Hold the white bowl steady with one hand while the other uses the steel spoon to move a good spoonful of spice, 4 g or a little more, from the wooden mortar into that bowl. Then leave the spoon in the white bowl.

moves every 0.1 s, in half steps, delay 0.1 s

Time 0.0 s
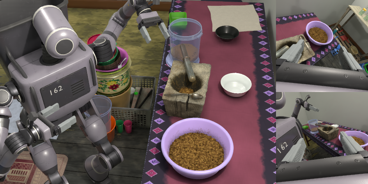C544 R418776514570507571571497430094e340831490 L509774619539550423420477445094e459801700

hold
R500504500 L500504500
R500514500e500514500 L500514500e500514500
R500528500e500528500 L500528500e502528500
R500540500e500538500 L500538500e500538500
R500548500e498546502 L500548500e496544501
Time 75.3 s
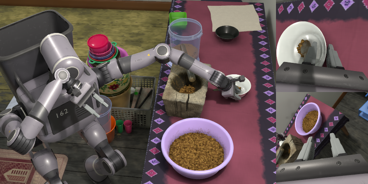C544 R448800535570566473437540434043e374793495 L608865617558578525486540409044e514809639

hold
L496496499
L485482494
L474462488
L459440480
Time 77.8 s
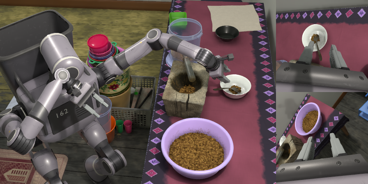C544 R448800535570566473437540434043e374793495 L589825608558578525486540410045e507793646

hold
hold
hold
hold
hold
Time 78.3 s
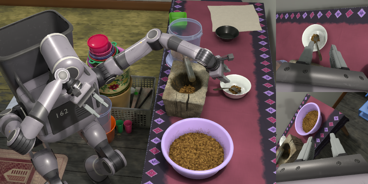C544 R448800535570566473437540434043e374793495 L589825608558578525486540410045e507793646

hold
hold
hold
hold
hold
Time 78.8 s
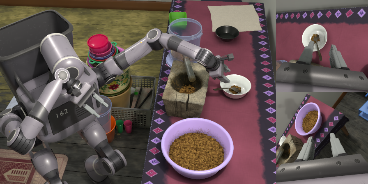C544 R448800535570566473437540434043e374793495 L589825608558578525486540410045e507793646

hold
hold
hold
hold
hold
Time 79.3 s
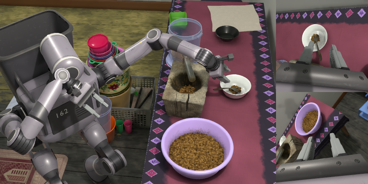C544 R448800535570566473437540434043e374793495 L589825608558578525486540410045e507793646

done
